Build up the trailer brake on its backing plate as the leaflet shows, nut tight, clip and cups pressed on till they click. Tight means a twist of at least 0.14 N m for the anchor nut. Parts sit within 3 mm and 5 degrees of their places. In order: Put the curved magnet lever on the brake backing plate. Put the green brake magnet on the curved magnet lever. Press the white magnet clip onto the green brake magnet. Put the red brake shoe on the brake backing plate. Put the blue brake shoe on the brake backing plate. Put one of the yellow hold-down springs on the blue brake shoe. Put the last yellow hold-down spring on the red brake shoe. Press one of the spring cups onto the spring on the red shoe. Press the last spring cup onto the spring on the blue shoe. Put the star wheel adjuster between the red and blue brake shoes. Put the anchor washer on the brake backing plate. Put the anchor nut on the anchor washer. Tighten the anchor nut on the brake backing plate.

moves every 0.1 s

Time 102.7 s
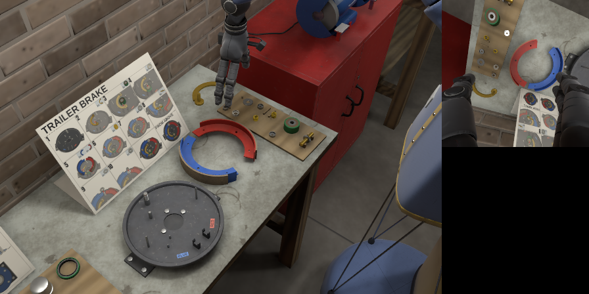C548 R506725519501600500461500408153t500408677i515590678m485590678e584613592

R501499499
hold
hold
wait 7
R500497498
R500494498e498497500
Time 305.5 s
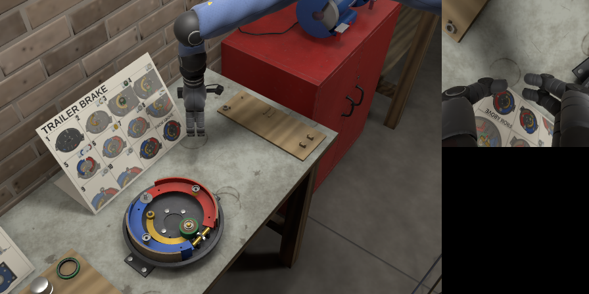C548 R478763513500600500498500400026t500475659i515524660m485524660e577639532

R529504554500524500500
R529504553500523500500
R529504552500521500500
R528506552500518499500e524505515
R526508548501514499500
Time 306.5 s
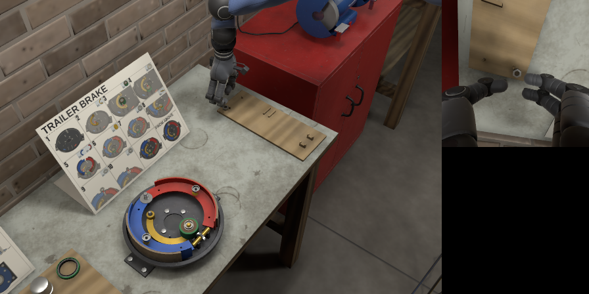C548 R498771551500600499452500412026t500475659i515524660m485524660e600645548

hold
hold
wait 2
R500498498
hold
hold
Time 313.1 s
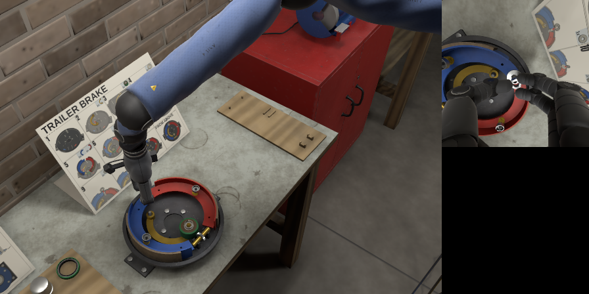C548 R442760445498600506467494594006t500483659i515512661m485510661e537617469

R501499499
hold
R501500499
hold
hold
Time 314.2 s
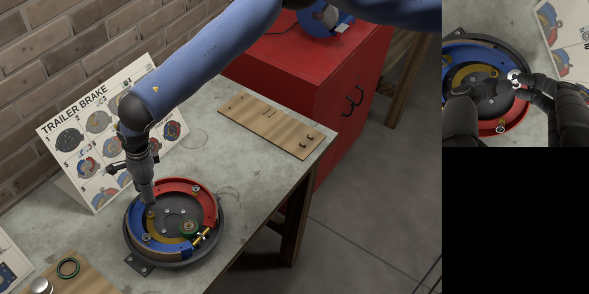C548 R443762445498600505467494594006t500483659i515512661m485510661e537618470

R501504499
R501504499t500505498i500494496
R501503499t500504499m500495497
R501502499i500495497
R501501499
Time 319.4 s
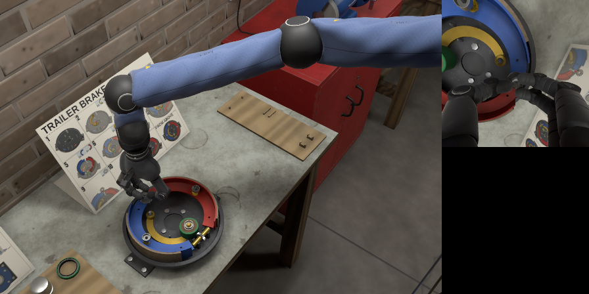C548 R443766445500600500410500543006t500484659i515513660m485511661e544663480

R502497500500492500500t500498500i500502500m500502500e496493496
R502496500500486500500t500497500i500503500m500503500
R502495500500471500500t500495500i500504500m500505500
R501494499500456500500i500504499m500508500
R500495498500451500500t500499500i500503499
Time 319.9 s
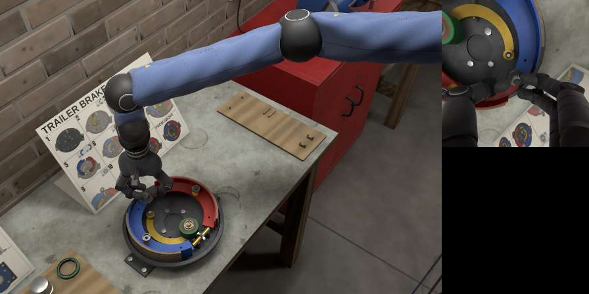C548 R443764446500600500400500500015t500479659i515518661m485515661e544659481

R500497498500452501500i500502499m500504499
R500498498500452501500i500501500m500501499e494487495
R500498499501452500500i500499500
R501497499501450500500i500499500
R501498498500451500500
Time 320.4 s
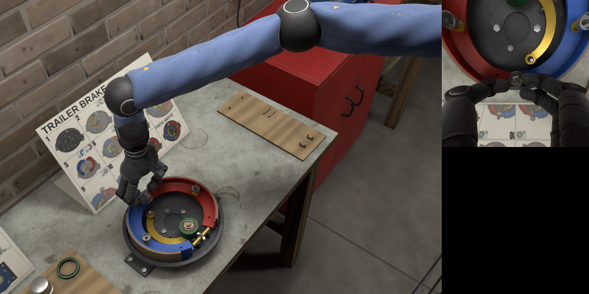C548 R443764446500600500442500419017t500480659i515519660m485519660e542652481

R501498499500450500500
R500498498500450500500
R500498498500451500500
R501499498500451501500
R501498499500451501500e494487493
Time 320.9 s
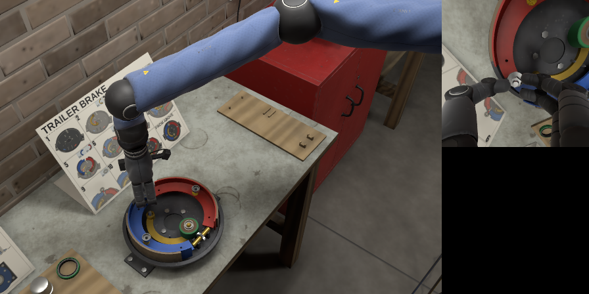C548 R443764445500600500533500406016t500480659i515519660m485519660e541645480

R501498499500450500500
R501498498500449500500
R501498498500448501500
R501498498500449501500
R501498498501448501500e493484488
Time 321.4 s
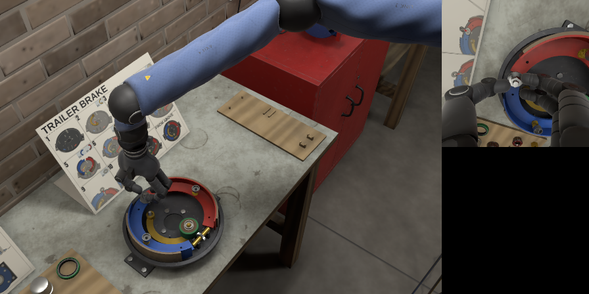C548 R443764445500600500597500476016t500480659i515518660m485519660e539636478

R501499497501448501500
R502498497500447500500
R502498498500446500500
R502498499500446500500
R502499499500445500500
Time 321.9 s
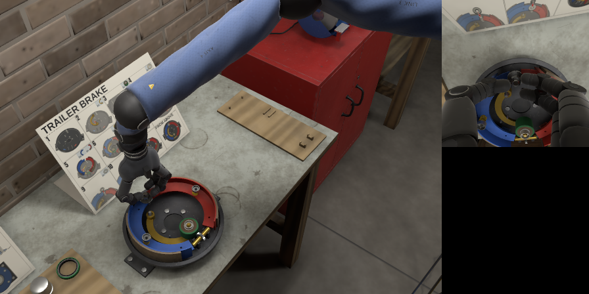C548 R443764445500600500570500571016t500480659i515518660m485519660e537625472

R502501499500444501500e495483481
R502501498500445501500
R502501499500447500500
R502502499500456500500
R501500499500476501500
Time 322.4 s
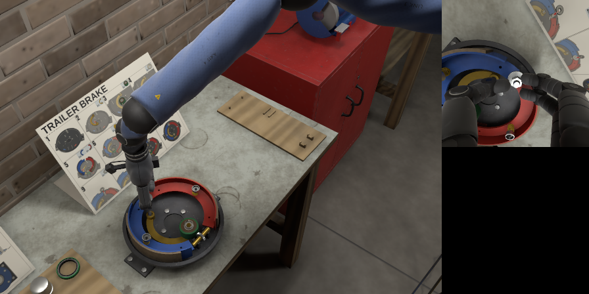C548 R443766445501600500484500599016t500480659i515518660m485519660e535614463

hold
hold
hold
hold
hold
R501498498
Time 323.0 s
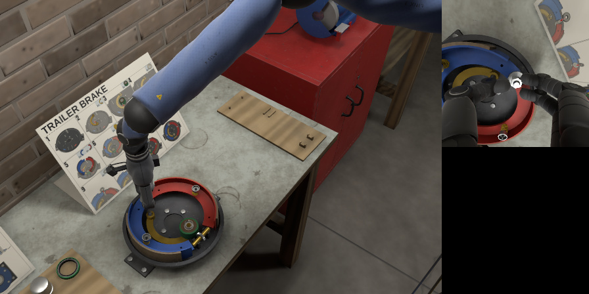C548 R443766445500600500472500596016t500480659i515518660m485519660e535613463

hold
R501498498
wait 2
R501498499500501500500t500503499i500498500m500497500e499512501
R501499499500502499500t500505499i500495500m500495500e499516502
R501500500500502499500m500495500e499514501
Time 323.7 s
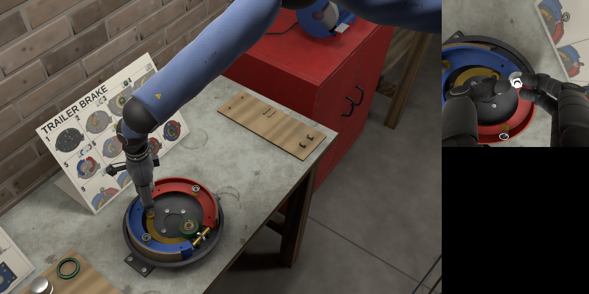C548 R443766445500600500474500597012t500482659i515517660m485517660e535615465

R501499499500503500500t500504500i500499500m500495500e499514501
R501499498500506500500t500500501i500501500m500495500e500516505
R501499499500513500500t500498500m500495500e500519506
R501499499500531500500m500495500
R500499499500548500500t500501499i500498499m500500499
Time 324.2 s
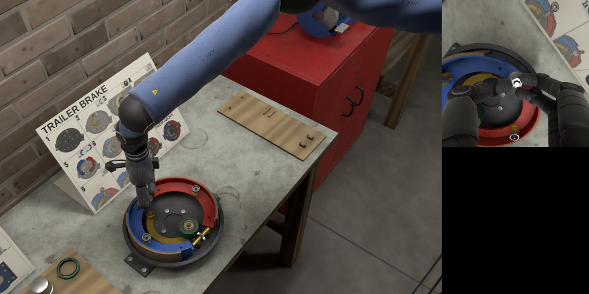C548 R443765445500600499500501600008t500483659i515517661m485510661e536621470

R500500499500555500500t500505498i500496498m500498498
R500500498501555499500m500499498
R500499499501555499500t500505498i500495498
R501499499500554500500t500506497m500497498
R501499500500549500500i500494497
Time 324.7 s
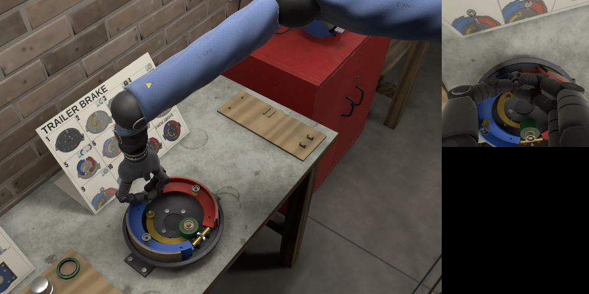C548 R442766445500600500587500549007t500484659i515517661m485510660e538633476

R501499500500544499500t500507496m500496498
R501499499500543500500e499516497
R502499499500545500500
R502499500500549500500
R502499500500551499500
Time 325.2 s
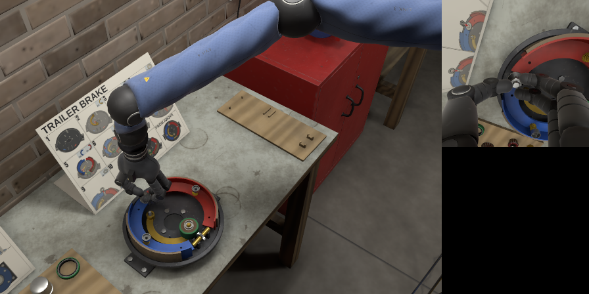C548 R442766445500600500593500463007t500484659i515516660m485509660e540641478

R502499500500553499500
R502499499500552500500
R503499499500550500500
R503499499500549500500e500514495
R503499499500549500500
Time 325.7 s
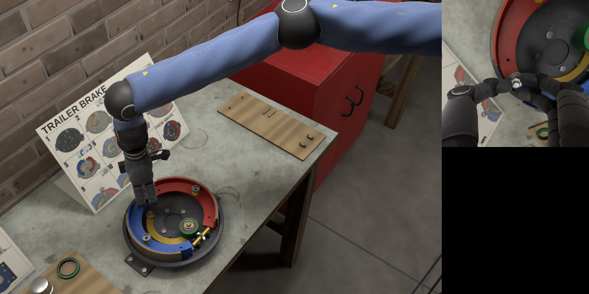C548 R442766445500600500520500402007t500484659i515516660m485509660e541650479

R503499499500550500500
R503499498500549500500
R503499498500549500500
R503499498500549500500
R502499497500548500500
